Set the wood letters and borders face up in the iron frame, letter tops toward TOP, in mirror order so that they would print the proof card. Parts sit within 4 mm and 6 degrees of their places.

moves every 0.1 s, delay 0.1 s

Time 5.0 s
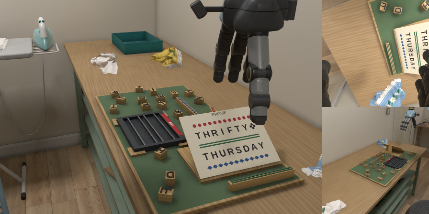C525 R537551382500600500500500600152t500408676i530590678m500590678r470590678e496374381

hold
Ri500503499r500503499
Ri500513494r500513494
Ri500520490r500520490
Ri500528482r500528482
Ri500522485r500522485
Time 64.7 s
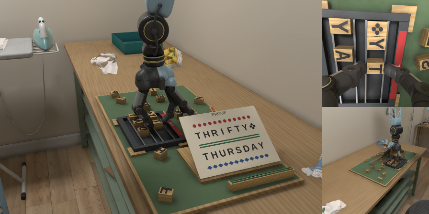C525 R498609468505600502594495535027t500474676i530603672m500524678r470611668e511426463

Rm500501500
Rt500497500m500502500
Rt500498500i500503498r500502499
Ri500512493r500507494
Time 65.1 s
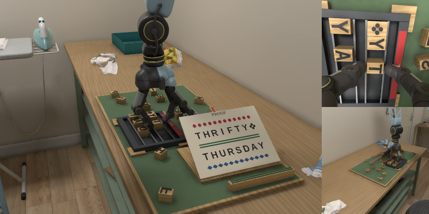C525 R498609468505600502594495535030t500472676i530603672m500525678r470611668e511426463

Ri500512492r500508494
hold
Ri500503497
Ri500500499
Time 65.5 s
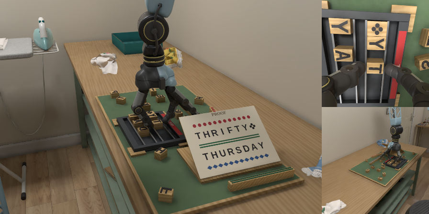C525 R498609468505600502594495535033t500471676i530613667m500527678r470619662e511426463

Ri500499500
hold
R499498500
R499488500i500507495
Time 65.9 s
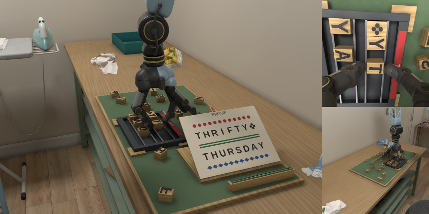C525 R498609468505600502594495535033t500471676i530606671m500527678r470619662e511426463

R501477500500499500500i500517488r500501499
R508478504500497500500i500514490r500503497
R517487509500494500500r500504496
R528496515500490501500i500505496
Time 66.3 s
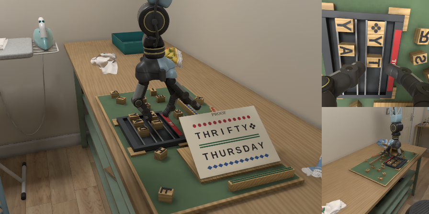C525 R499602469505600502593495537033t500470676i530615665m500527678r470619662e510419463

R536499520500487500500i500505496
R538503521500485500500i500505496
R535506519499486500500i500505495
R527508515500490500500
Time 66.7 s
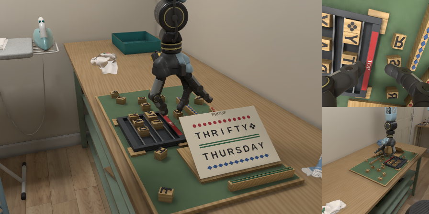C525 R512602476504600503586495551033t500470676i530621660m500527678r470618663e507417468

R517507509500494500500
R507504504
hold
hold
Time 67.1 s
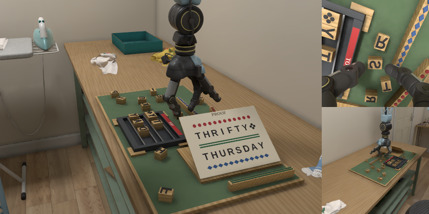C525 R520604480503600502580496560033t500470676i530624657m500527678r470618663e506421470

hold
hold
R500507500
R500514500
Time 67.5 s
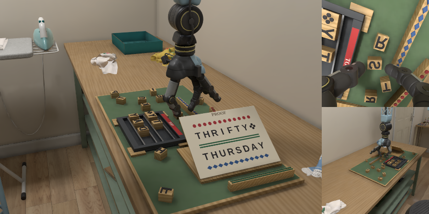C525 R520605480503600503580496560033t500470676i530624657m500527678r470618663e506421470

R500517500
R501513500
R499508499
hold
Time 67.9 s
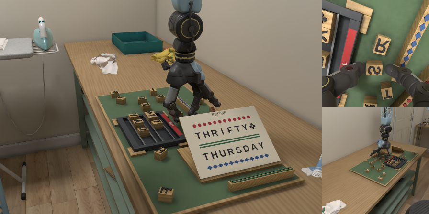C525 R520610480503600503580496560033t500470676i530625657m500527678r470618663e507426471

Rm500501500
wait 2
Rt500504500m500497500r500506494
Rt500505500m500495500
Rt500506500
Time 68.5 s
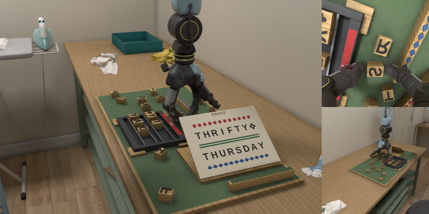C525 R520611480504600503580496560030t500472676i530625657m500525678r470618662e508427470

Rt500501500m500499500
Rt500502499i500498502m500497499r500505496
Ri500496504r500503497
Rt500503499i500495504m500496499r500502499
Ri500494505m500496499
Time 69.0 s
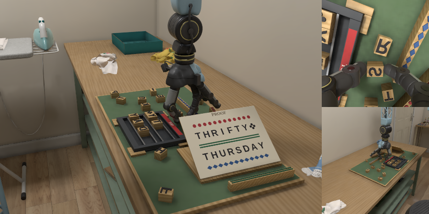C525 R520611480503600503580496560027t500474676i530623658m500524678r470620661e508427471

Ri500495504r500501499
Ri500496503r500499501
Rr500497502
R500498500t500504499m500494498
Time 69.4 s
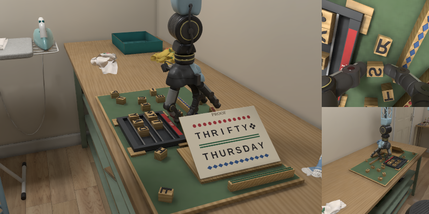C525 R520611480503600503580496560027t500474676i530616663m500524678r470620661e508427471

R500487500t500505499i500495503m500492498r500497502
R499476499i500493505r500493505
R492475493500502500500i500493505r500492505
R483483484500504500500i500494504r500492505
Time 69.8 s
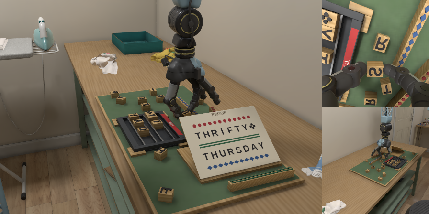C525 R520606480504600503580496560026t500474676i530612666m500523678r470616664e507422470

R473489474500507500500i500494504r500493505
R466490467500510500500i500495503r500494504
R461492462500511500500
R460496461500511501500
